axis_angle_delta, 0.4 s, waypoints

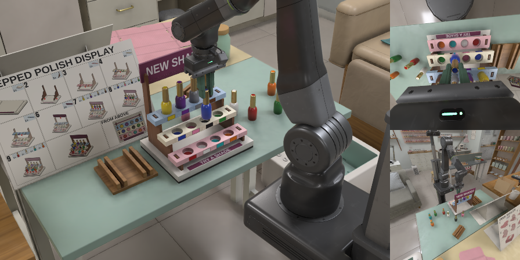R 459 -23 215, 0 -1 -100, 11 99 -1, 17. Base. Camera -408 765 921, 62 -53 -58, -67 -74 -3

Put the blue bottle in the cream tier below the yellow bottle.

position: 2.4 8.1 -0.7; rotation: 0.88 0.10 -0.46 1.0; gripper: 1.4
base: 0.0 0.1 0.0
